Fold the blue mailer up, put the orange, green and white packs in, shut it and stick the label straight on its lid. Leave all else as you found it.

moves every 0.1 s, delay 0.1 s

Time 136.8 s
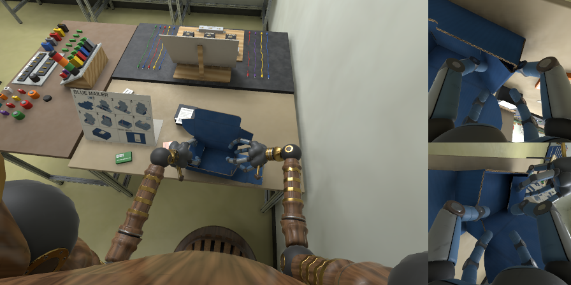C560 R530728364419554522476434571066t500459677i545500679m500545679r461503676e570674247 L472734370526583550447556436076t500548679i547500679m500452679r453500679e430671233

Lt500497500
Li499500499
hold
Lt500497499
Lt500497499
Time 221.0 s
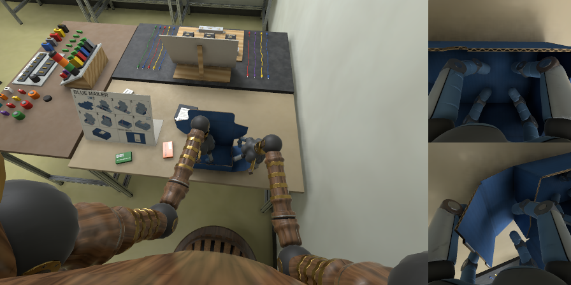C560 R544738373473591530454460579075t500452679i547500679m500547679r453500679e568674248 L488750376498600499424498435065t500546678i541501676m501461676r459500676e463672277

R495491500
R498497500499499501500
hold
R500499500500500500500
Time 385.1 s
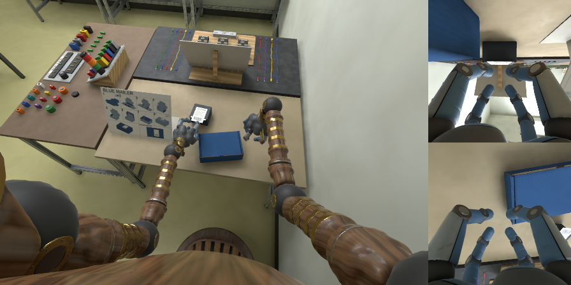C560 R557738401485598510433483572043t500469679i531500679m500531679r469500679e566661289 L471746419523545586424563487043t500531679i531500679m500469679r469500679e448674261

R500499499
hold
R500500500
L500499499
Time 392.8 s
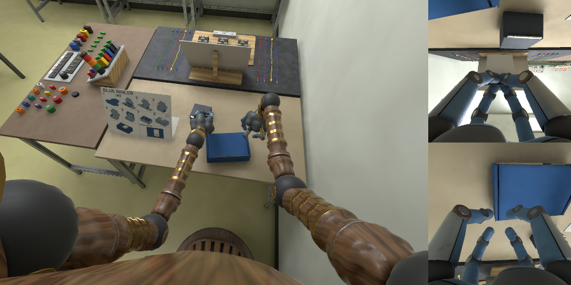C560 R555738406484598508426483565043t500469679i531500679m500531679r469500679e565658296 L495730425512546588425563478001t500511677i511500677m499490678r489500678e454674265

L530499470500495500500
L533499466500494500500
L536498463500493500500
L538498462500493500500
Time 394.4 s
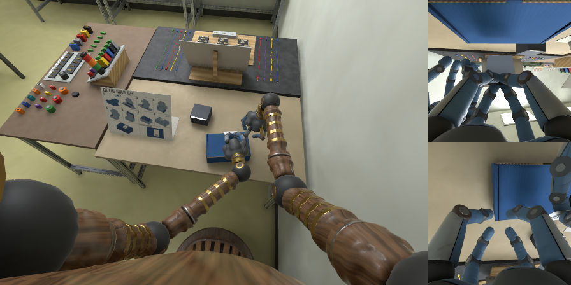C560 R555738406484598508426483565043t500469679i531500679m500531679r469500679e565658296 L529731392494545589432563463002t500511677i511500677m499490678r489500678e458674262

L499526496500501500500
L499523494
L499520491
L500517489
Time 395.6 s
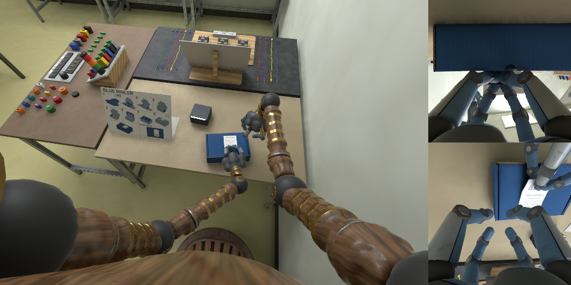C560 R555738406484598508426483565043t500469679i531500679m500531679r469500679e565658296 L529752385494546589431563463002t500511677i511500677m499490678r489500678e461674262

hold
L499499499
hold
hold
R477502499498500496500
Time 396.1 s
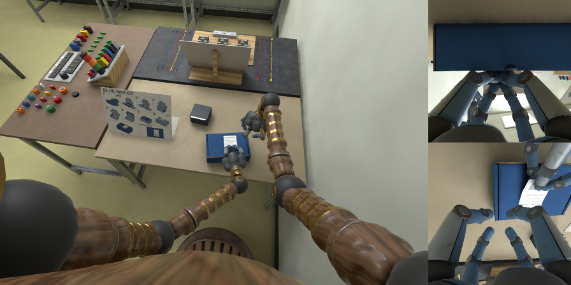C560 R555738406484598508426483565043t500469679i531500679m500531679r469500679e565658296 L529751385494546589431563463002t500511677i511500677m499490678r489500678e461674262

R454506498496500492500
R444508498495500489500
R448509498496500490500
R462517495497500494500
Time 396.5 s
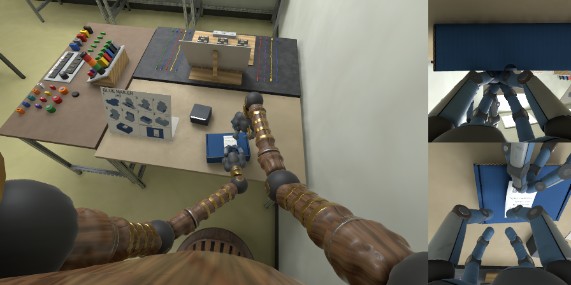C560 R537742405496600502425495565043t500469679i531500679m500531679r469500679e555652303 L529751385494546589431563463002t500511677i511500677m499490678r489500678e461674262

R478524492
R491522494500500500500 Li491501494r513500492
R497516497
R499511498
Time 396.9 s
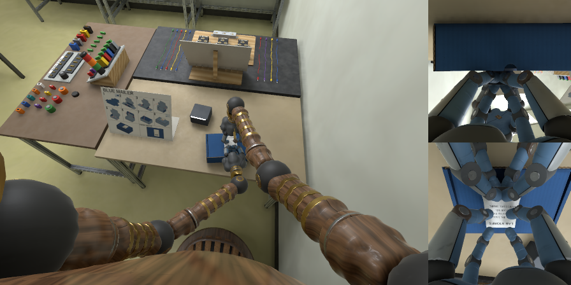C560 R528752403500600500425500566043t500469679i531500679m500531679r469500679e552649306 L529751385494546589431563463002t500511677i511500677m500490678r489500678e461674262

R500508497
R500506498 Lt500493496i489500494m500514492r515500491
Lt500491495i487499493m501515491r516500490
Lt500490494i485499491m501517489r518500488
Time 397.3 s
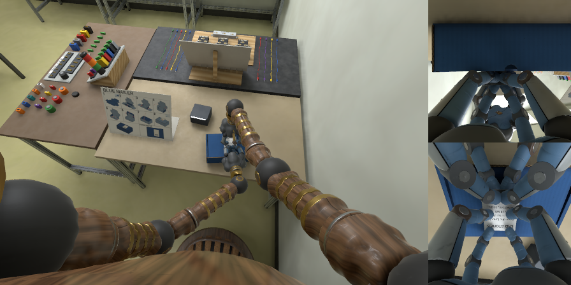C560 R528753404500600500425500566043t500469678i531500679m500531679r469500679e551648308 L529752385494546589431563463002t500511678i512501677m500490678r489500678e461674263

hold
L500498499501500500500t500492495i489499493m500513492r514500491
Lt500498499i496500498m500504498r505500498
Rt500499501r499501500 Lt500501500i501500500m500499500r499500500
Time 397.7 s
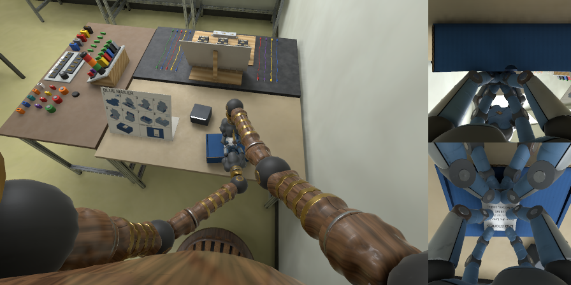C560 R528753404500600500425500566043t500469678i531500679m500531679r469500679e551648308 L529752385494546589431563463002t500511678i512501677m500490678r489501678e461674263

Lt500502500i502500500m500498500r499500500
Lt500502500i502499500m500498500r498500500
R501504497 Lt500502500i503499500m500498500r498500500
Lt500506500i507499500m500493499r494500499
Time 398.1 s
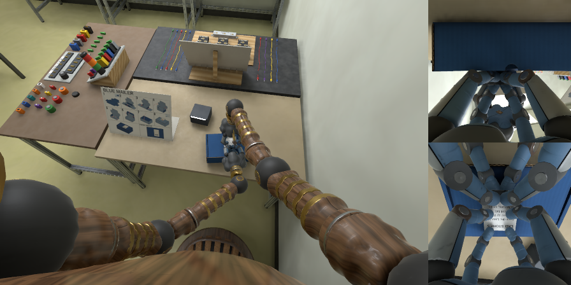C560 R528753404500600500425500566042t500469679i531500679m500531678r469500678e551648308 L529752386494546589431563463007t500513678i513502677m500487679r486501679e461674263

Lt500514501i516498501m500487500r489500500
Lt500516500i519497501
Rt500498501m500500501 Lt500517502i521496503r492500501
Ri500500501 Lt500514502i519498504
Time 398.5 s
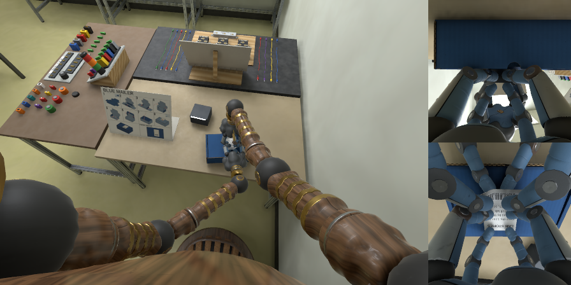C560 R528753404500600500425500566042t500469679i531500679m500531678r469500678e551648307 L530751386496546589432564464029t500524676i521497675m500476678r476501679e461674263

Lt500511503i518501505
Rm499501501 Lt500507502i508503503m500499500r501499499
Rr498500501 Lt500496499i495504498m500511495r512499494
Rt500498501 Lt500487494i481504491m500524487r525500486
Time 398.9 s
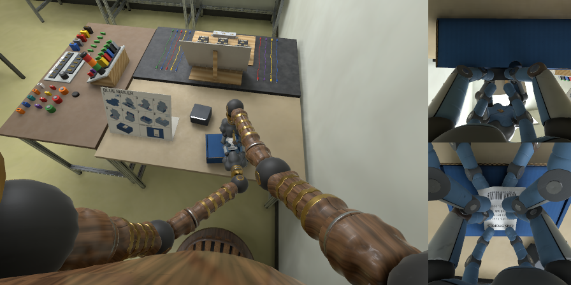C560 R528753404499600500424499566042t500469679i531500679m500531679r469500678e551648308 L530750386496546589432564464031t500527676i526495676m500477678r477500678e461674263

Lt500477488i468505481m500535477r535500477
Rm499502501 L497502498i474504483m500526481r526500481
Rt500498501 L498500498t500485492i478506487m499515490r515497491
Ri501501500 L498499497t500490495i485506492m498509495r510497495
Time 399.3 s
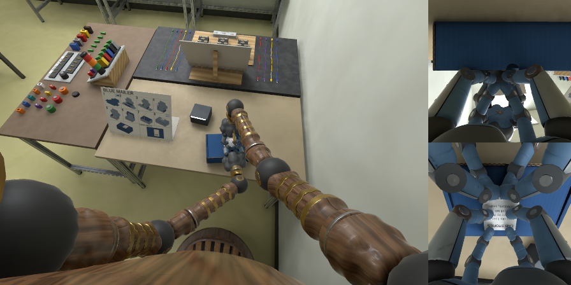C560 R528753404499600500424499566042t500469679i531500679m500530679r469500678e552648307 L530751385495546589432563463007t500520674i517495673m502493670r492503669e461674263

L498498497t500494497i490506495m498505498r506497498
Lt500497499i494506498m498501500r502497500
Rm498503501 L498498497t500501500i498506499m499497502r498497502
Rr497500502 Lt500503501i501505501m499494503r495497503
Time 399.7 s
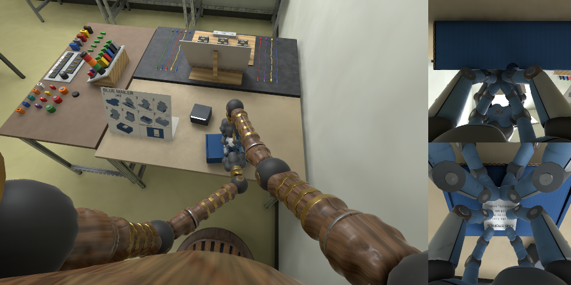C560 R528753404500600500425499566042t500469679i532500679m500531679r469500678e551648307 L530751385495545589432563464010t500520676i518496674m501491672r491503672e461674262

L498499497t500503501i503504501m499493503r494497503
L498499496t500503501i504502502m499493503r493498503
Rt500497501m499503501 L497499496t500503501i505501502m499494503r494499503
L497499497t500504502i505499502m500495503r495500503
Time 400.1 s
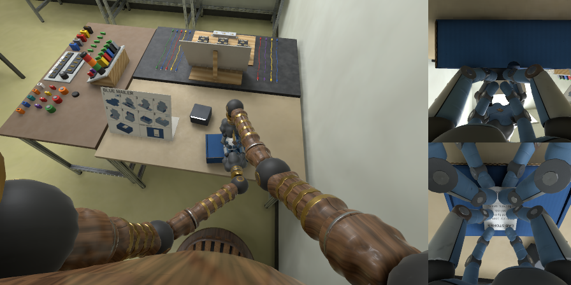C560 R528753404500600501425499566043t500469679i532500679m500531679r470500679e551648307 L530750385495545589432563464021t500524677i521500675m500483676r484500676e460674262

Li505499502r496500502
Lt500504502m500497501
Ri499500500r495500502 Li504499502r498500501
Li504499502r498500501
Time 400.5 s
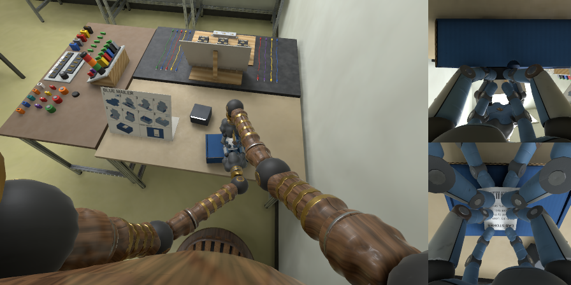C560 R528753404500600501425499566043t500468679i532500679m500531679r470500679e551648307 L530750385495545589432563464026t500524678i523500676m500479678r480500678e460674262

L498500496t500504501i504499502m500499501
L497496487
Rr494501502 L495492476i504499501
Rt500499500m499504502 L486487467499500499500
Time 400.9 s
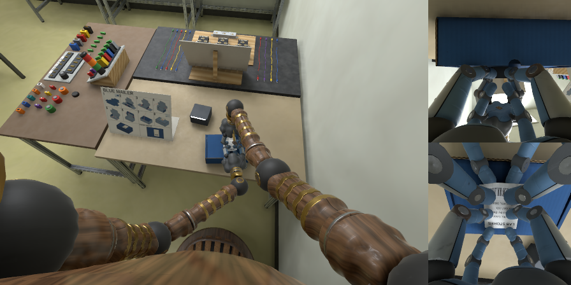C560 R528753403500600500425500566044t500468679i531500679m500531678r470499678e551649306 L529749380495545589432563464031t500528679i525503678m500478678r479500678e456674260

Rm499503502 L475483463498500498500
R500504498m500501501r498500501 L463483470496502495500t500499499i502497500e441498486
R500501498t500497502i501500500m501498499r502500499 L455486482495503492500t500497500i499500501m500496501r495500501e437494487
R501498498r504499499 L450488491494503491500m500496500e439491486
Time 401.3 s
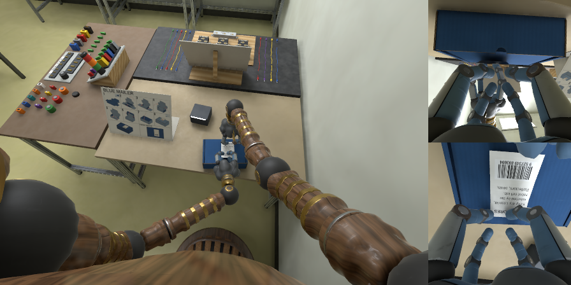C560 R528753403500600500425500566045t500469678i530500679m499534680r465501680e551648308 L515742368501551586436566462030t500528678i527500678m500478679r478500678e432673253

R501497498t500497502 L449489493493503491500e442487484
R501495493 L450488493493503490500i499500500e443483485
R502494486t500501500 L450487493493503490500e444480487
R502499483 L450488492493504490500e445476489
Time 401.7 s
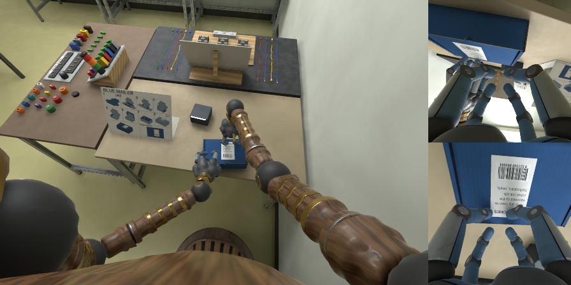C560 R529752400500600500425500566046t500467680i531500679m500532679r468500679e553652302 L494737364513559580444571456032t500526679i526500679m500474679r474500679e407666245

R502503485t500502499m500499500 L451488492494504490500e446472492
R501506491 L451488493494503490500e446468497
R501506497 L454489495493503491500
R501503499 L472493498
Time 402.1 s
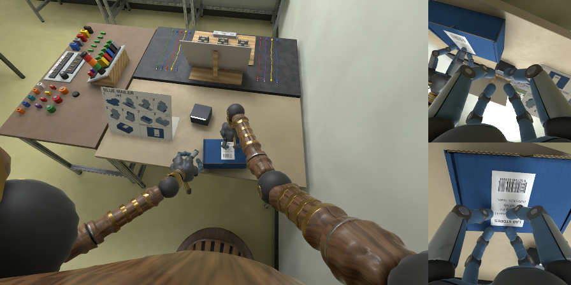C560 R529753398500600501425499566043t500469679i532500679m501531679r469499679e554655299 L473732362526564572453574451032t500526679i526500679m500474679r474500679e383653244

R501501498r499501500 L491497499499501498500
R502499498r499502500
R502498497m499501500 L502500499
R501495492m499501500
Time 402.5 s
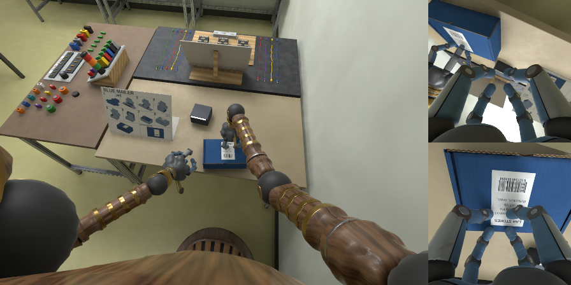C560 R529753397500600501425499566043t500469679i532500679m500531679r469500679e554655298 L471732361528564571454574451032t500526679i526500679m500474679r474500679e381651243

R501494487e498508488
R501498485
R501503486
R501506491
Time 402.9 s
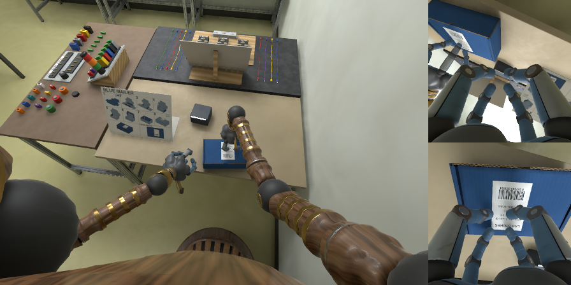C560 R530752392500600501425499566043t500469679i532500679m500532679r468500679e555659292 L471732361528564571454574451032t500526679i526500679m500474679r474500679e381650243

R501506496
R501504498
hold
hold
hold
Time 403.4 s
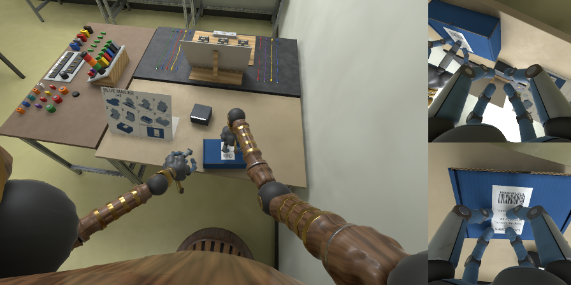C560 R530753391500600501425499566043t500469679i531500679m500531678r469500678e555660291 L471732361527564571454574451032t500526679i526500679m500474679r474500679e381651244

Rm500501501r499500501
hold
L502499499
Rr499501502
hold
Rm500501502
hold
R501502498m499501501
R501500498r498501501
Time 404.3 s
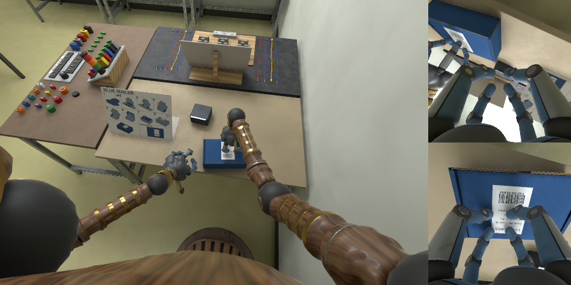C560 R530753391500600501425499566042t500469679i531500679m500531679r470500679e555660291 L471732361527564571454574451032t500526679i526500679m500474679r474500679e381651244

R501499498m499502501
R502494498r498501501
R504478497500500500500r498500501
R509462496502500500500m500500499r500500499
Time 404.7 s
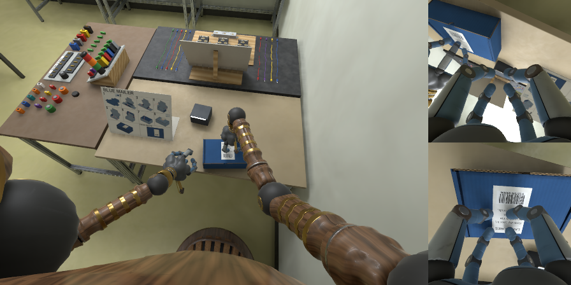C560 R530749390500600501425499566044t500469679i531500679m499532680r468501680e555661289 L471732361527564571454574451032t500526679i526500679m500474679r474500679e381651243

R520460492505500501500r501499499
R531467488506500502500
R538471487507500502500
R538471488508500502500
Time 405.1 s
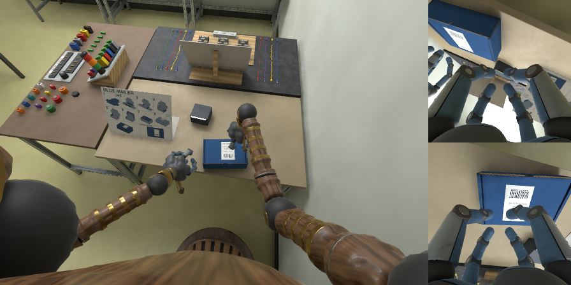C560 R542733387497599510425491565043t500469679i532500679m500532679r469500679e561667277 L471732361528564572454574451032t500526679i526500679m500474679r474500679e381651243

R538472487508500502500
R536474488507500501500
R523484492504500501500
R508494497502500500500
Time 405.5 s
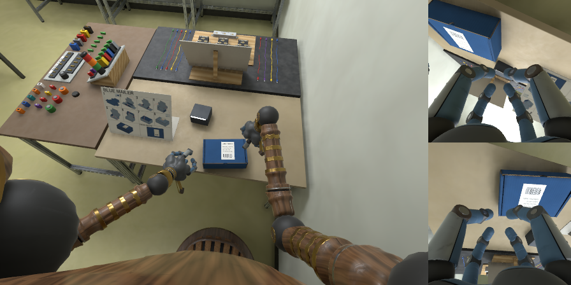C560 R555723384495598520425483564043t500469679i531500679m500532679r469500679e565671266 L471732362528564572454574451032t500526679i526500679m500474679r474500679e381651244

hold
hold
R484512501496501499500
R468524503493502499500
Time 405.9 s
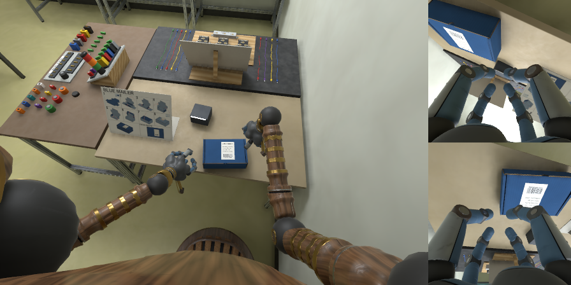C560 R552725384496598519425484564043t500469679i531500679m500532679r469500679e565670268 L471732361527564571454574451032t500526679i526500679m500474679r474500679e381651244

R462528504492502498500
R462527504492501498500
R462527504492501499500
R464527503493502499500
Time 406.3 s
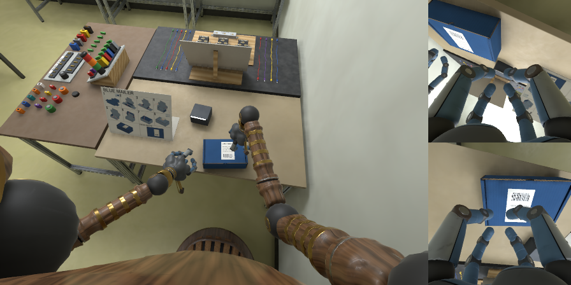C560 R535738385499600506426495567043t500469679i532500679m500532679r469500679e559666279 L471732361527564571454574451032t500526679i526500679m500474679r474500679e381651243

R471528501495501499500
R479528500497501500500
R488523499
R495516499
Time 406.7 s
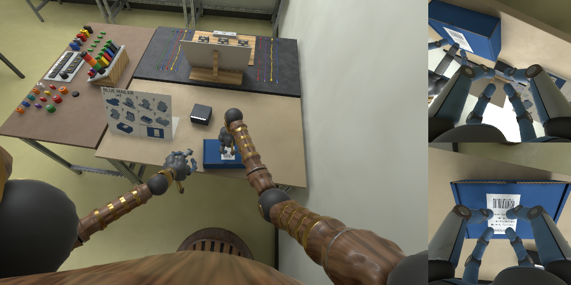C560 R525750386501600500428501569043t500469679i532500679m500532679r469500679e554662287 L471732361527564571454574451032t500526679i526500679m500474679r474500679e381651243

R499511499
R501507499
hold
R501500498
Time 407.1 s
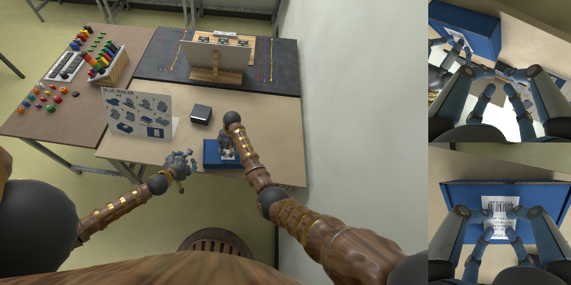C560 R525753386500600501428500569043t500469679i532500679m500531678r469499679e554661288 L471732361527564572454574451032t500526679i526500679m500474679r474500679e381651244

R501499498
R501497497r499501500
R501494492
R501493487
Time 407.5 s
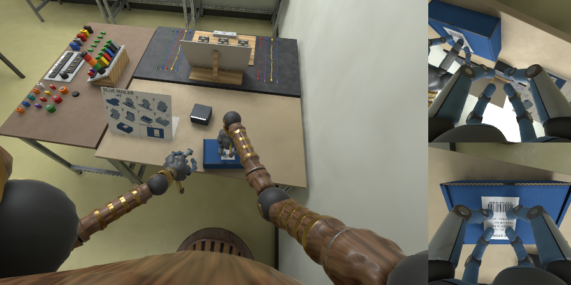C560 R525752385500600500428500569043t500469679i532500679m500532679r469500679e555662286 L471732361528564571454574451032t500526679i526500679m500474679r474500679e381651243

R502498485
R502503486
R501506491
R500507496
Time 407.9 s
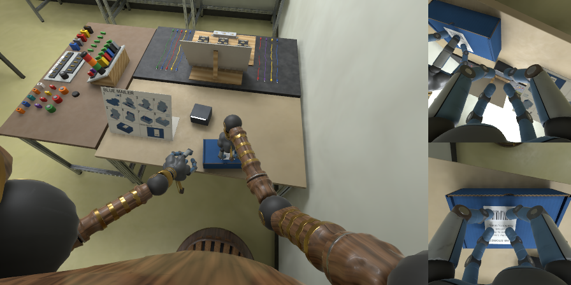C560 R525753380500600501428500569043t500469679i532500679m500531679r468500679e556665281 L471732361527564572454574451032t500526679i526500679m500474679r474500679e381651244

R500504499
Rm500500501
Rm500501501
hold
Rr500501501 Lt500503500i503500500m500497500r498500499
R501501499m500502501 L500497499t500509500i508500500m500492500r492500499
R501500499r499501501 L500495499t500514500i513500500m500486500r487500500
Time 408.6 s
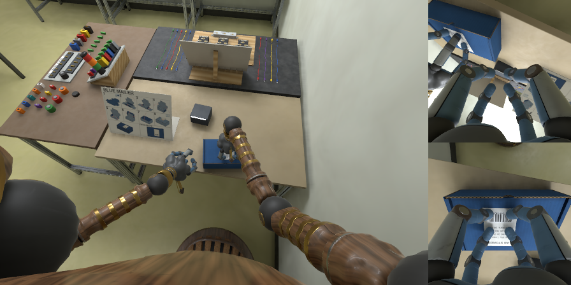C560 R525754380500600501428499569042t500469679i532500679m500530678r469500678e556665281 L471732361527564571454574451034t500527679i527500679m500473678r473500679e381651244

R501498498r499501501 L501493499t500517500i517500500m500483500r482500500
R501497498m500502501 L501493499t500514500i515500500m500485500r485500500
R501496499 L501493499t500508500r490500500
R502493499t500497500i503500500m500503500r497500500 L501494499
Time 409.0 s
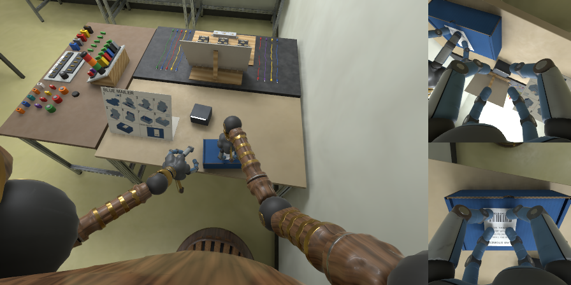C560 R525753380500600501428500569044t500469679i532500679m500532679r468500679e556665281 L471729361527564571454574451072t500546679i545500679m500455678r455500678e380650244

R505479499501500500500t500492500i508500500m500508500r492500500 L501494499
R511465498t500487500i513500500m500513500r487500500 L501494498
R523465496503500501500t500487500i513500500m500513500r487500500 L501495498
R535473495505500501500
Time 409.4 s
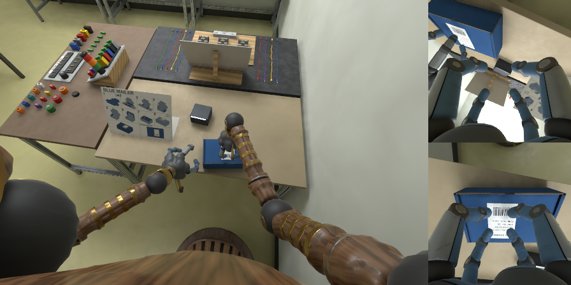C560 R528742380500600502428498569062t500459679i540500679m500541679r460500679e559667276 L471727361528564571454574451074t500547679i547500679m500453678r453500679e379649243

R542477494506500501500
R543478494506500501500
R542479494506500501500
R542479494506500501500
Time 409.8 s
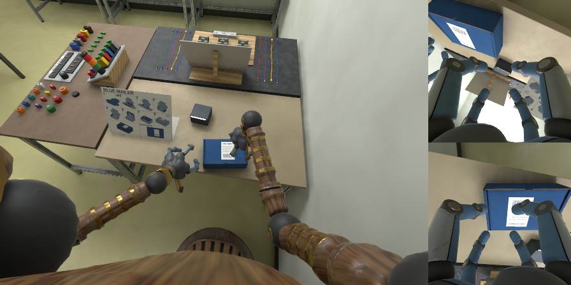C560 R548731378497599513428489568075t500453679i547500679m500547679r453500679e564671266 L471727361527564571454574451074t500547679i547500679m500453678r453500679e379649244

R542479494506500501500
R540480494506500500500
R525487496504500500500
R509496498
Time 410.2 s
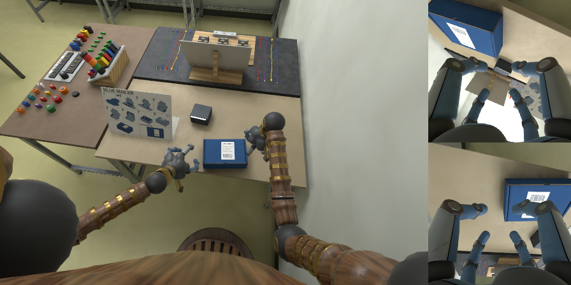C560 R562723377496598521428483567075t500453679i547500679m500547679r453500679e567672259 L471727361528564571454574451074t500547679i547500679m500453678r453500679e379649244

hold
hold
hold
hold
